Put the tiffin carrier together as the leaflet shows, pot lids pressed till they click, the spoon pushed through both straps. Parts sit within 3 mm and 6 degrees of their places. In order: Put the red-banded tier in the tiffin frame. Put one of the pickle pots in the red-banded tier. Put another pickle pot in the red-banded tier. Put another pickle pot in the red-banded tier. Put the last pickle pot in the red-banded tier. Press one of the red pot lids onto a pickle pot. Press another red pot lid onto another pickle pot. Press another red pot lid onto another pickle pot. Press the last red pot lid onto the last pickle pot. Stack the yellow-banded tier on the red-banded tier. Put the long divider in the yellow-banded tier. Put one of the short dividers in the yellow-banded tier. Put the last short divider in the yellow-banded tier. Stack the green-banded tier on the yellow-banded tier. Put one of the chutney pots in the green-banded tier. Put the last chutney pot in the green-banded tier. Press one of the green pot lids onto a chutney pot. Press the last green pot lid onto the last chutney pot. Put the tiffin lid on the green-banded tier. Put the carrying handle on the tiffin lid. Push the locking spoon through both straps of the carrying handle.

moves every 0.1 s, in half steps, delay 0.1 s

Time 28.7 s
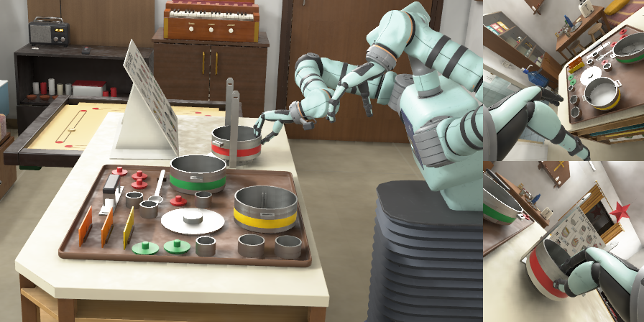C519 R519642714459591509412458521000t512532604i520544605m504545605e556603779 L562592604500600500589500546081t513510603i518411604m503410605e645581588

hold
R521494506500500503500
R537492511497500503500
R546492514495500504500
R546494514497498503500
R534494513498492501500
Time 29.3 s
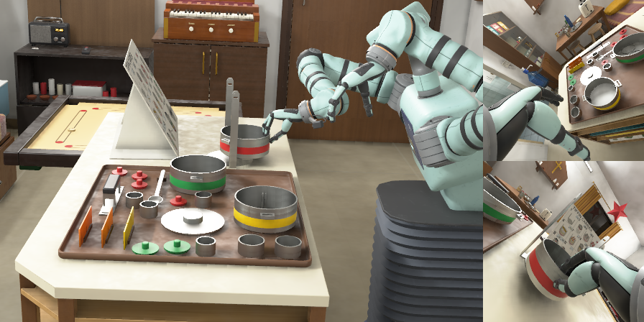C519 R526642716457590507413457522000t512532604i520544605m504545605e557599781 L562592604500600500589500546081t513510603i518411604m503410605e645581588

R524496514498486501500
R518496516500480500500
R515496518500476500500e512546555
R512496518500474500500e517544564
R509496521500472500500
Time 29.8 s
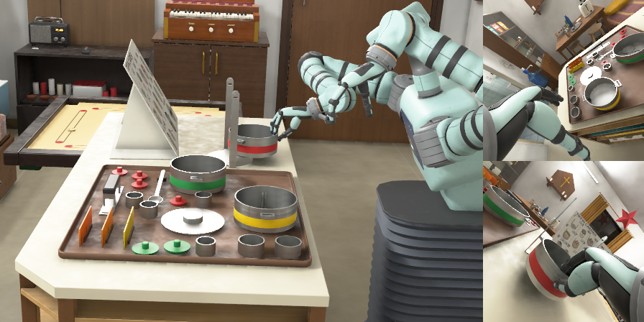C519 R531641720457590498410457507000t512532604i520544605m504545605e559604791 L562592604500600500589500546081t513510603i518411604m503410605e644581588

R507494521498470501500
R504494517498470501500
R500496518500470500500
R497496518500470500500
R495496519498470501500
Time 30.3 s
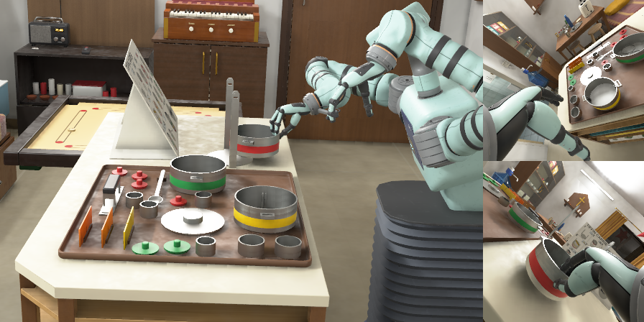C519 R531641725460591487411458481000t512532604i520543605m504545605e567610809 L562592604500600500589501546081t513510603i518411604m503410605e645581588

R495494519498472501500
R494494518498472501500
R494496515500474500500t504520491i497489495
R496496514500478500500
R497494513498482501500
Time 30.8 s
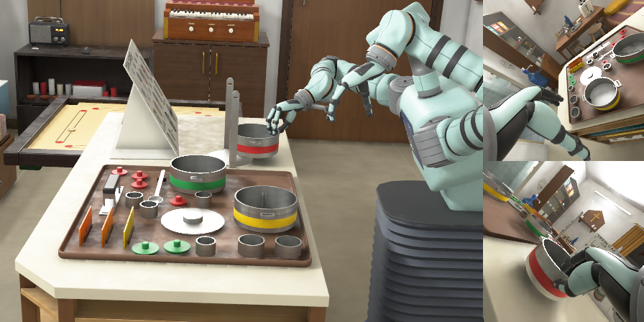C519 R529641729464591477419458459000t512532604i521543605m504545605e577612821 L562592604500600500589501546081t513510603i518411604m503410605e644581588

R498496510498486501500
R499496506498490501500
hold
R501496502
hold
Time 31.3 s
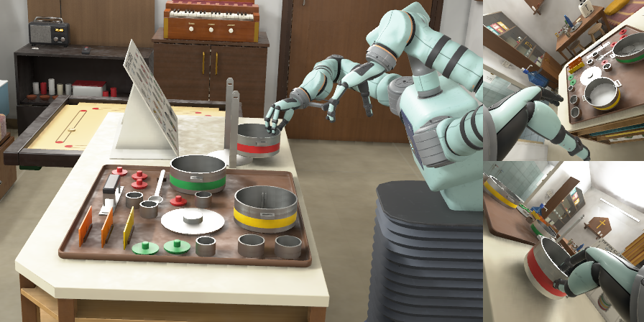C519 R528640730466590473424457451000t512532604i522543605m504545605e582611825 L562592604500600500589501546081t513510603i518411604m503410605e644581588

hold
Ri495489495
hold
hold
hold
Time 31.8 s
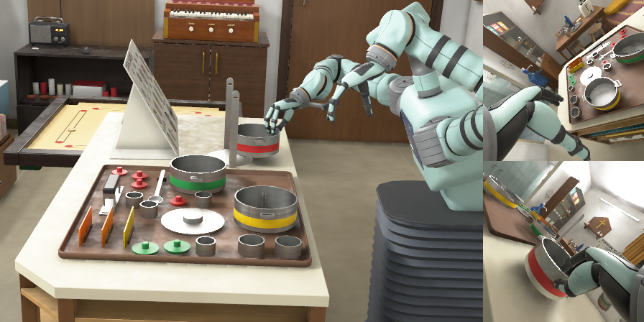C519 R528641730466590473424457452000t512532604i520543605m504545605e582611825 L562592604500600500589501546081t513510603i518411604m503410605e644581588

R503496500500498500500
hold
hold
R504472502498502501500
R504448502498504501500
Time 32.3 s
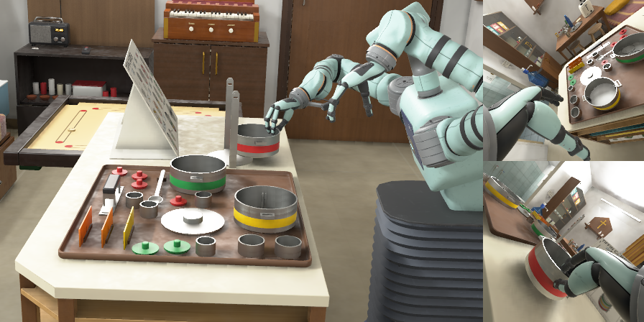C519 R528640730467590473424458451000t512532604i520543605m504545605e582611825 L562592604500600500589500546081t513510603i518411604m503410605e644581588

R503428500500506503500
R501416502500506503500
R498410501498506501500
R494408499e500452487
R489410499501502502500
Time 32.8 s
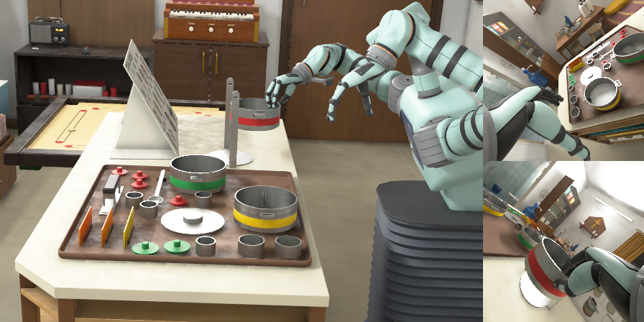C519 R528619731465590474422457455000t512532604i520543605m504545605e582601824 L562592604500600500589501546081t513510603i518411604m503410605e644581588

R484416500
R482430500
R484444500
R491462502
R496476501
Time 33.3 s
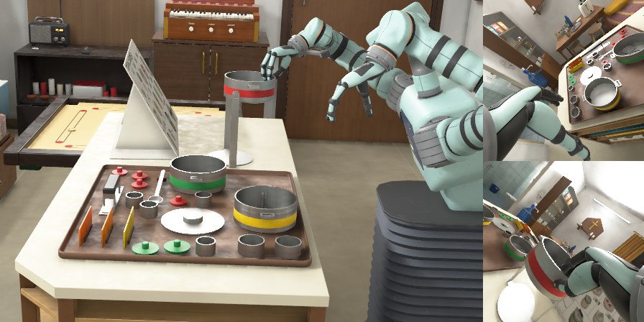C519 R523601730465590475422457455000t512532604i520543605m504545605e581592819 L562592604500600500589500546081t513510603i518411604m503410605e644581588

hold
R503494500
hold
hold
hold
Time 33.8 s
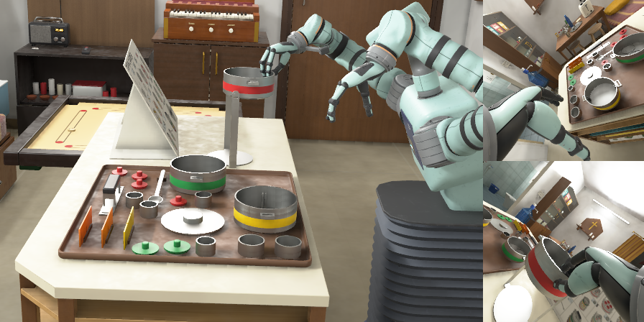C519 R522600730464590475422457455000t512532604i520543605m504545605e581591819 L562592604500600500589501546081t513510603i518411604m503410605e644581588

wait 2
R484500500t505521491
R466504500498502501500
R460508499
R465506498
R476502499
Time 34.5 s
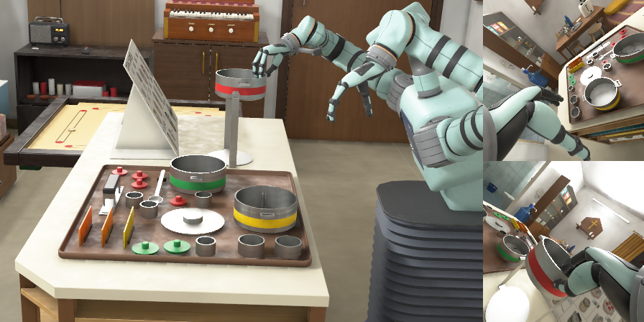C519 R516601729464590475421457456000t512532604i520543605m504545605e578593816 L562592604500600500589501546081t513510603i518411604m503410605e644581588

R487500500
R496498501
hold
hold
hold
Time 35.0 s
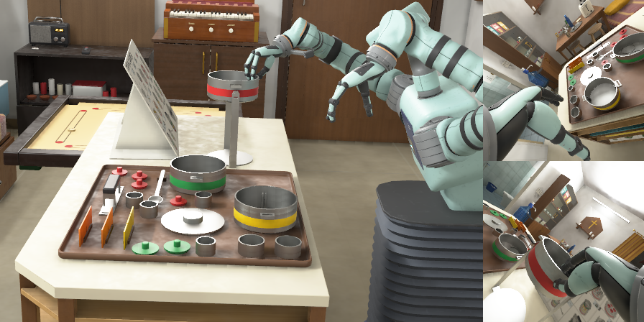C519 R512602729464590475421456456000t512532604i520543605m504545605e576594815 L562592604500600500589501546081t513510603i518411604m503410605e645581588

hold
R504496502500500500500
hold
hold
hold
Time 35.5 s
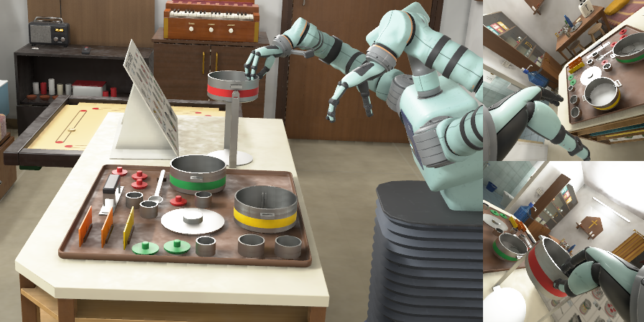C519 R512602729464590475421457456000t512532604i520543605m504545605e576594815 L562592604500600500589501546081t513510603i518411604m503410605e644581588

R504500502501498502500
R504502502
R503502500
R503504500
R503506500
R504508502
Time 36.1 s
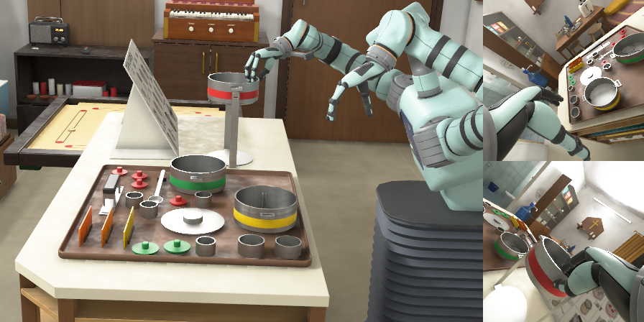C519 R512604729464590476422457455000t512532604i520543605m504545605e576595815 L562592604500600500589501546081t513510603i518411604m503410605e644581588

R504512502
R503510500
R503508500
hold
hold
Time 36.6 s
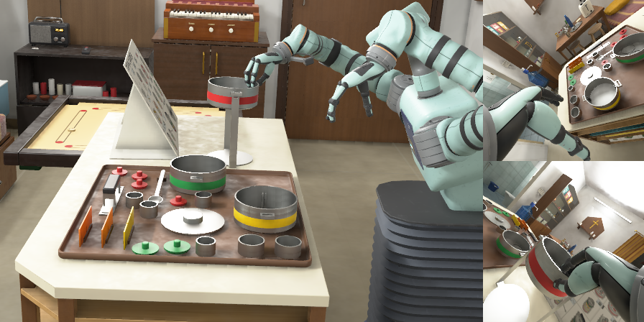C519 R512608729464590476422457455000t512532604i520543605m504545605e576597816 L562592604500600500589500546081t513510603i518411604m503410605e644581588

R504494502500500500500
hold
R503496500
hold
hold
R503520500
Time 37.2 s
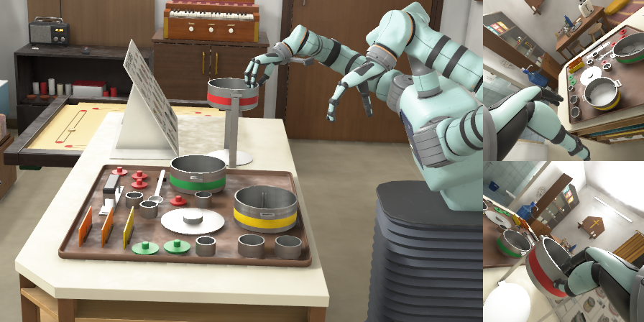C519 R512608729465590476422457455000t512532604i520543605m504545605e576597816 L562592604500600500589501546081t513510603i518411604m503410605e645581588

R503546500
R501562502
R501570502
R503574500
R503574500
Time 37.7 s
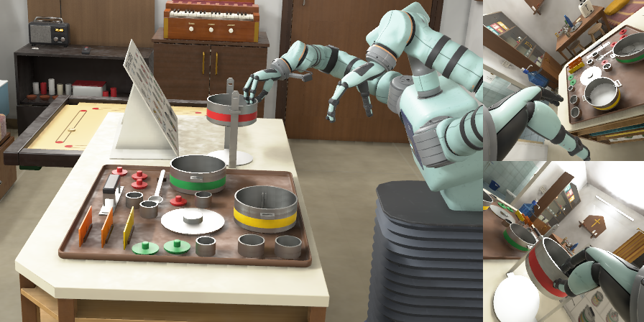C519 R512621729465590476422457455000t512533604i520543605m504545605e575603817 L562592604500600500589500546081t513510603i518411604m503410605e644581588

R503572500e497538503
R503568500
R503554500500500500500
R503540500
R501526502
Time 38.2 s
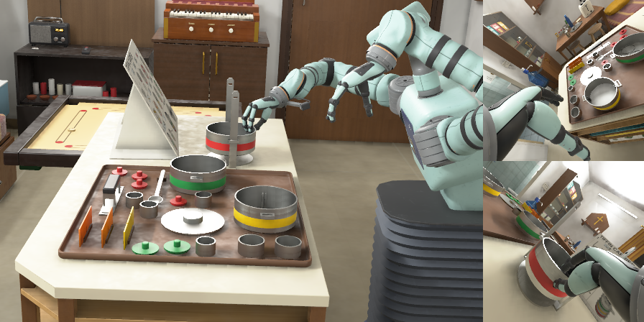C519 R512641728465590476422458455000t512532604i520543605m504545605e574614818 L562592604500600500589501546081t513510603i518411604m503410605e645581588

R503516503
R504506502
R503498500
hold
hold
R503496500t503516494i498492497m500492496
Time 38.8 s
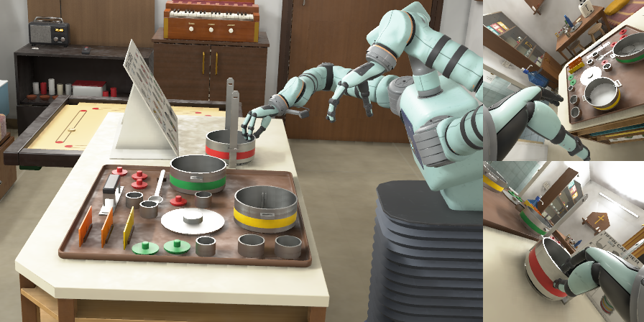C519 R512646728465591476421458455000t512533604i520543605m504545605e574617819 L562592604500600500589501546081t513510603i518411604m503410605e645581588

Rt501506498i499497499m500497499
Rt500499500i500501500m500501500
Rt500499500m500501500
Rt500499500i500502500m500502500
Rt500498500i500502500m500502500
Rt501495500i500508500m500506500
Rt501493500m500506500
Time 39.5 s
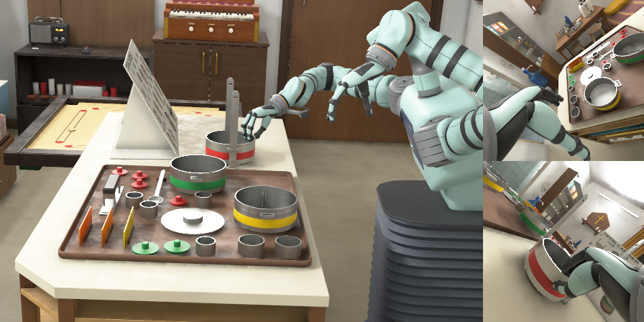C519 R512646728465590476422457455004t512530604i520546605m504547606e574617819 L562592604500600500589501546081t513510603i518411604m503410605e645581588

Rt501496500m501505500
Rt500499500
hold
Ri500501500
hold
R501496502
hold
R503496500
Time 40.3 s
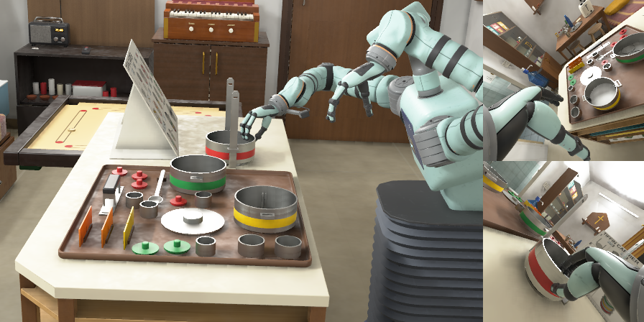C519 R512646728465590476422457455016t513525604i520554605m505554606e574617819 L562592604500600500589501546081t513510603i518411604m503410605e645581588

R503496500
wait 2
R503472500
R503446500
R503422500
R503406500
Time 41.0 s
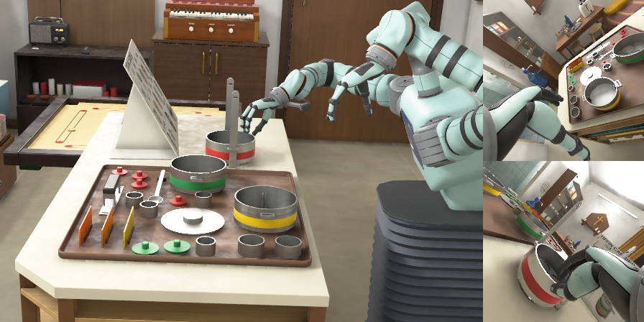C519 R512638728465590476422457455016t513525604i520554605m505554606e574614818 L562592604500600500589501546081t513510603i518411604m503410605e645581588

R503396500
R501392502
R501392502e503440485
R502392499e500444482
R503392500
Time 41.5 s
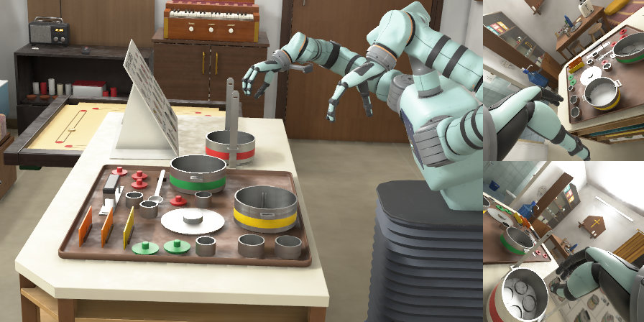C519 R512610728465590476421457455016t513525604i520554605m505554606e575598816 L562592604500600500589501546081t513510603i518411604m503410605e645581588

R503396500
R503408500
R503426500
R503448500
R501468502501500502500
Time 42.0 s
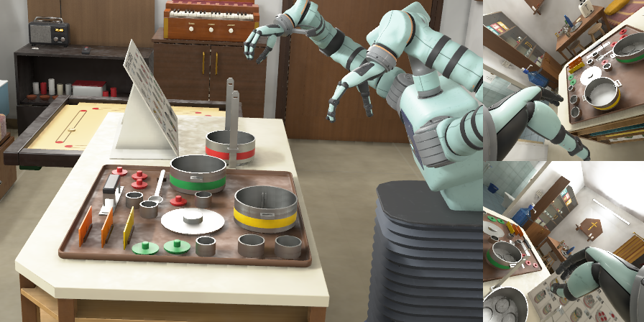C519 R512586728465591476422458455016t513525604i520554605m505554606e576587811 L562592604500600500589501546081t513510603i518411604m503410605e644581588

R501482502
R503488503
R503492503500500500500
R503496500
hold
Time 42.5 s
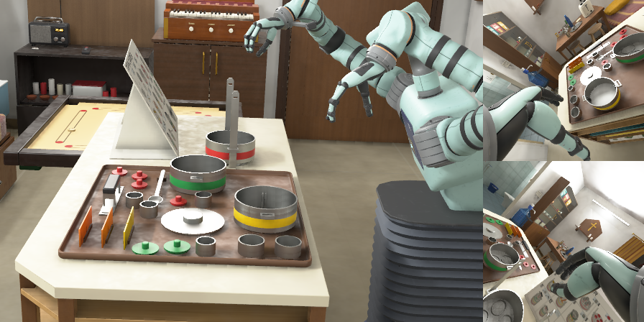C519 R512583728465591476422458454016t513525604i520554605m505554606e576585809 L562592604500600500589501546081t513510603i518411604m503410605e644581588

hold
hold
B501504500
B504510501
B506517502
B508524502
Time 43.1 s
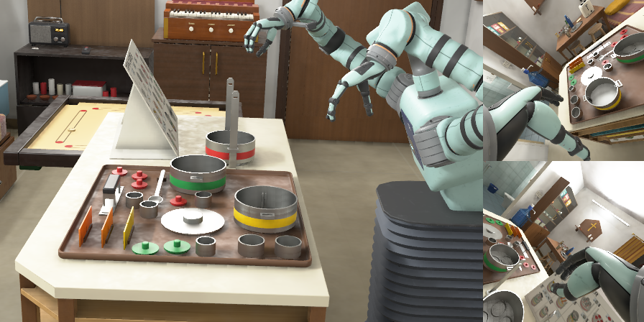C519 R512583727465590476422457455016t513525604i520554605m505554606e575585807 L562591603499600499589501546081t513510603i518411604m503410605e644581586

B511531502
B513538503
B515544504
B517549504
B519553504
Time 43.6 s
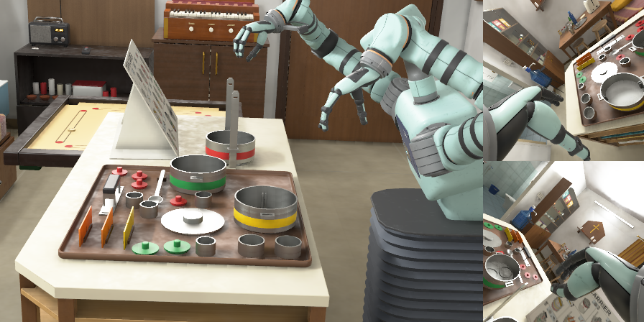C519 R504583707465591476422458454016t513525604i520554605m505554606e566585788 L555592584500600499588501547081t513510603i518411604m503410605e638581568

B520557504
L502498499 B521561505
B521564506
B522566506
B523566505
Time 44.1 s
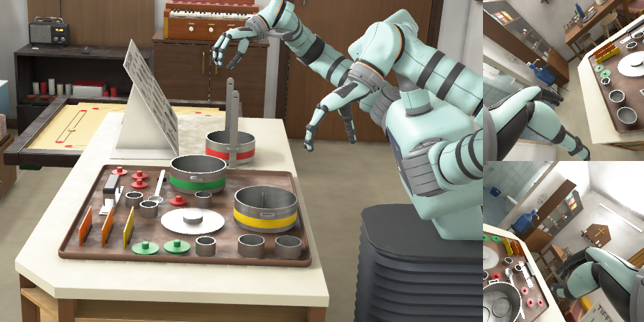C519 R491583672466591475423458452016t513525604i520554605m505554606e553585755 L545592550500600499587501549081t513510603i518411604m503410605e628581535

B523566505
B523566505
B523565505
B521563505
B520560505
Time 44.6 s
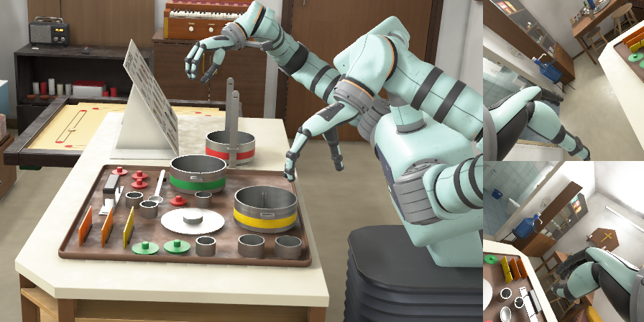C519 R478583632466591475424458451016t513525604i520554605m505554606e538585717 L534592511500600500586500551081t513510603i518411604m503410605e618581499

B519556505
B518551504
B516546504
B514541504
B512535503
